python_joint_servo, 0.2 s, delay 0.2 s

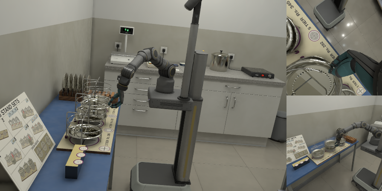R joints -46 54 22 59 -33 60 -111, 428 453 959, 79 9 -60, -60 1 -80, 0, tips 12 34 104, 18 46 105, 4 46 105. Torso joints 583. Base. Camera 330 2054 1511, -5 -96 -29, -99 3 10
arm.servo_j([-0.805, 0.938, 0.382, 1.034, -0.579, 1.052, -1.938])
arm.gripper.move(0.000)
arm.move_thumb(0.012, 0.034, 0.104)
arm.move_index(0.018, 0.046, 0.105)
arm.move_middle(0.004, 0.046, 0.105)
torso.move(0.583)
base.move(0.000, 0.000, 0.000)

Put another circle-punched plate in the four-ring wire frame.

arm.servo_j([-0.790, 1.024, 0.375, 0.924, -0.584, 1.056, -1.994])
arm.move_thumb(0.014, 0.048, 0.099)
arm.move_index(0.017, 0.039, 0.103)
arm.move_middle(0.004, 0.042, 0.104)
